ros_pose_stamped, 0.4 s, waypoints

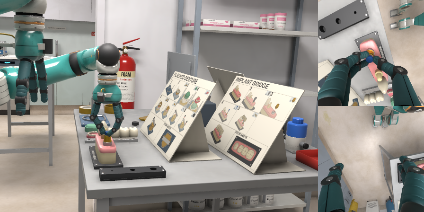R 323 -184 256, 0 0 -100, 0 100 0, 126, tips 0 -75 146, 12 74 147, -12 74 147. L 465 155 110, 0 0 -100, -97 25 0, 8, tips 0 12 145, 12 -13 146, -12 -12 147. Base. Camera 527 -964 398, 9 98 -18, 100 -8 5
right_pose: {position: {x: 0.3230, y: -0.1842, z: 0.2562}, orientation: {x: 0.000, y: 1.000, z: 0.000, w: 0.001}}
right_gripper: {position: 0.1261}
right_thumb: {thumb_x: 0.0000, thumb_y: -0.0749, thumb_z: 0.1456}
right_index: {index_x: 0.0115, index_y: 0.0736, index_z: 0.1467}
right_middle: {middle_x: -0.0115, middle_y: 0.0736, middle_z: 0.1467}
left_pose: {position: {x: 0.4647, y: 0.1552, z: 0.1101}, orientation: {x: -0.614, y: 0.790, z: 0.000, w: 0.003}}
left_gripper: {position: 0.0076}
left_thumb: {thumb_x: 0.0000, thumb_y: 0.0121, thumb_z: 0.1450}
left_index: {index_x: 0.0115, index_y: -0.0128, index_z: 0.1463}
left_middle: {middle_x: -0.0115, middle_y: -0.0124, middle_z: 0.1468}
base: {forward: 0.0000, left: 0.0000, turn_left: 0.000}

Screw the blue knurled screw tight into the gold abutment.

right_pose: {position: {x: 0.3230, y: -0.1844, z: 0.2561}, orientation: {x: 0.000, y: 1.000, z: 0.000, w: 0.001}}
left_pose: {position: {x: 0.4653, y: 0.1561, z: 0.1101}, orientation: {x: -0.341, y: 0.940, z: 0.002, w: 0.000}}
left_gripper: {position: 0.0000}
left_thumb: {thumb_x: 0.0000, thumb_y: 0.0010, thumb_z: 0.1400}
left_index: {index_x: 0.0115, index_y: -0.0028, index_z: 0.1423}
left_middle: {middle_x: -0.0115, middle_y: -0.0025, middle_z: 0.1431}
base: {forward: -0.0001, left: 0.0001, turn_left: 0.000}
